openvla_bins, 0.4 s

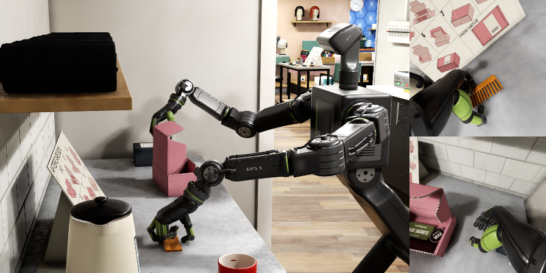R -154 0 2166, 14 96 -26, -98 10 -16, 26, tips 15 27 124, 21 67 126, 4 68 126, -12 68 121, -28 70 109. L -88 283 1490, -1 98 21, 99 -2 15, 31, tips 15 -14 109, 16 -76 108, 6 -44 74, -10 -40 66, -22 -39 60. Base. Camera 576, 0 -98 -20

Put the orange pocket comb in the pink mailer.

128 128 128 128 128 128 69 128 128 128 128 128 128 128 128 128 128 128 128 128 128 128 128 133 129 128 128 128 65 129 123 127 128 126 128 128 128 128 128 128 128 128 128 128 128 128 128
